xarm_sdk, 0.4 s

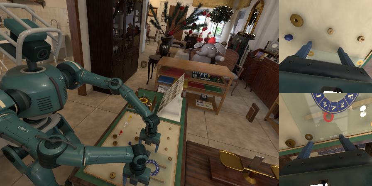R 620 -114 30, 0 -2 -100, 100 -1 0, 87. L 622 116 30, 0 4 -100, 100 -1 -1, 86. Base. Camera 697 -488 714, -23 85 -47, 95 30 9
right.set_servo_cartesian([619.6, -113.9, 30.4, -180.0, 1.3, 89.5])
right.set_gripper_position(669)
left.set_servo_cartesian([621.8, 115.8, 30.3, -179.7, -2.2, 89.6])
left.set_gripper_position(666)
base.move(0.0, 0.0, 0.0)

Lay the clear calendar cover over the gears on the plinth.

right.set_servo_cartesian([617.3, -97.1, 71.5, -180.1, -0.8, 89.2])
right.set_gripper_position(667)
left.set_servo_cartesian([618.8, 98.7, 70.0, -179.8, -0.2, 89.9])
left.set_gripper_position(665)
